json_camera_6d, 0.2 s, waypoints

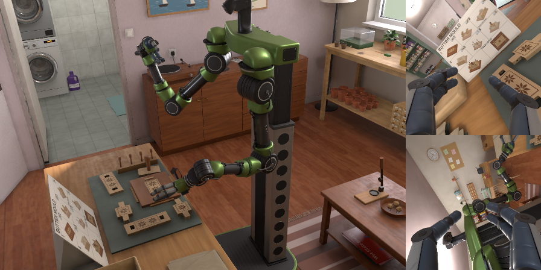R -213 -392 1862, 50 53 -68, 20 70 69, 45, tips 0 -30 145, 12 31 146, -12 31 146. L -196 264 1616, -90 42 -15, 1 35 94, 55, tips 0 36 146, 12 -36 146, -12 -36 146. Base. Camera 1996, -5 -88 -47
{"right": {"position": [-0.213, -0.392, 1.862], "rotation": [-0.844, 0.481, -0.237, 0.202, 0.696, 0.689], "gripper": 0.045, "thumb": [0.000, -0.030, 0.145], "index": [0.012, 0.031, 0.146], "middle": [-0.012, 0.031, 0.146]}, "left": {"position": [-0.196, 0.264, 1.616], "rotation": [-0.444, -0.838, 0.318, 0.007, 0.351, 0.936], "gripper": 0.055, "thumb": [0.000, 0.036, 0.146], "index": [0.012, -0.036, 0.146], "middle": [-0.012, -0.036, 0.146]}, "base": [0.000, 0.000, 0.000]}

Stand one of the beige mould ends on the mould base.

{"right": {"position": [-0.244, -0.346, 1.840], "rotation": [-0.819, 0.482, -0.312, 0.338, 0.844, 0.416], "gripper": 0.040, "thumb": [0.000, -0.031, 0.146], "index": [0.012, 0.030, 0.147], "middle": [-0.012, 0.030, 0.147]}, "left": {"position": [-0.211, 0.268, 1.625], "rotation": [-0.245, -0.763, 0.599, 0.108, 0.592, 0.798], "gripper": 0.038, "thumb": [0.000, 0.031, 0.146], "index": [0.012, -0.032, 0.146], "middle": [-0.012, -0.032, 0.146]}, "base": [0.000, 0.000, 0.000]}
